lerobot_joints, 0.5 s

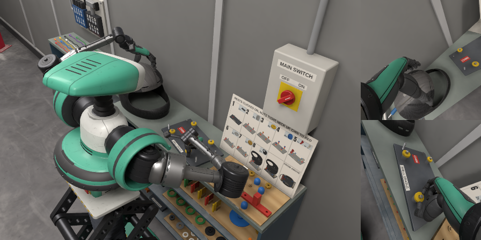R joints 76 41 -96 116 36 -55 54, 436 -7 33, 0 0 -100, 81 59 0, 12, tips 17 28 106, 18 65 107, 7 44 67, -10 41 60, -21 40 54. L joints 93 91 -65 115 89 -73 15, 464 379 311, -1 1 -100, -99 16 1, 96, tips 15 12 123, 21 -106 124, 4 -106 125, -13 -107 122, -28 -104 102. Torso joints 234. Base. Camera -300 -809 1095, 50 60 -62, 76 -65 0
{"right_j1.pos": 76.1, "right_j2.pos": 40.8, "right_j3.pos": -96.0, "right_j4.pos": 116.3, "right_j5.pos": 36.2, "right_j6.pos": -54.6, "right_j7.pos": 54.4, "right_grip.pos": 12, "right_thumb_x.pos": 17.0, "right_thumb_y.pos": 27.7, "right_thumb_z.pos": 106.3, "right_index_x.pos": 18.0, "right_index_y.pos": 65.3, "right_index_z.pos": 107.3, "right_middle_x.pos": 6.5, "right_middle_y.pos": 43.9, "right_middle_z.pos": 67.4, "right_ring_x.pos": -9.6, "right_ring_y.pos": 40.8, "right_ring_z.pos": 60.2, "right_little_x.pos": -21.3, "right_little_y.pos": 40.3, "right_little_z.pos": 54.5, "left_j1.pos": 92.6, "left_j2.pos": 91.2, "left_j3.pos": -64.9, "left_j4.pos": 114.7, "left_j5.pos": 88.8, "left_j6.pos": -72.7, "left_j7.pos": 15.5, "left_grip.pos": 100, "left_thumb_x.pos": 15.1, "left_thumb_y.pos": 12.0, "left_thumb_z.pos": 123.1, "left_index_x.pos": 21.1, "left_index_y.pos": -105.7, "left_index_z.pos": 124.2, "left_middle_x.pos": 4.0, "left_middle_y.pos": -106.2, "left_middle_z.pos": 125.3, "left_ring_x.pos": -12.5, "left_ring_y.pos": -106.9, "left_ring_z.pos": 121.6, "left_little_x.pos": -28.1, "left_little_y.pos": -104.4, "left_little_z.pos": 102.2, "t1.pos": 233.7, "forward.pos": 0.0, "left.pos": 0.0, "turn_left.pos": 0.0}

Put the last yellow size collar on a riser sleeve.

{"right_j1.pos": 76.0, "right_j2.pos": 40.7, "right_j3.pos": -96.0, "right_j4.pos": 116.3, "right_j5.pos": 36.1, "right_j6.pos": -54.6, "right_j7.pos": 54.5, "right_grip.pos": 18, "right_thumb_x.pos": 16.9, "right_thumb_y.pos": 23.7, "right_thumb_z.pos": 106.9, "right_index_x.pos": 17.8, "right_index_y.pos": 69.1, "right_index_z.pos": 107.5, "right_middle_x.pos": 6.6, "right_middle_y.pos": 43.9, "right_middle_z.pos": 68.4, "right_ring_x.pos": -9.7, "right_ring_y.pos": 41.0, "right_ring_z.pos": 60.0, "right_little_x.pos": -21.0, "right_little_y.pos": 40.2, "right_little_z.pos": 54.5, "left_j1.pos": 92.6, "left_j2.pos": 91.2, "left_j3.pos": -64.9, "left_j4.pos": 114.7, "left_j5.pos": 88.8, "left_j6.pos": -72.7, "left_j7.pos": 15.5, "left_grip.pos": 100, "left_thumb_x.pos": 15.1, "left_thumb_y.pos": 12.0, "left_thumb_z.pos": 123.1, "left_index_x.pos": 21.1, "left_index_y.pos": -105.7, "left_index_z.pos": 124.2, "left_middle_x.pos": 4.0, "left_middle_y.pos": -106.2, "left_middle_z.pos": 125.3, "left_ring_x.pos": -12.5, "left_ring_y.pos": -106.9, "left_ring_z.pos": 121.6, "left_little_x.pos": -28.1, "left_little_y.pos": -104.4, "left_little_z.pos": 102.2, "t1.pos": 233.6, "forward.pos": -0.1, "left.pos": 0.0, "turn_left.pos": 0.0}
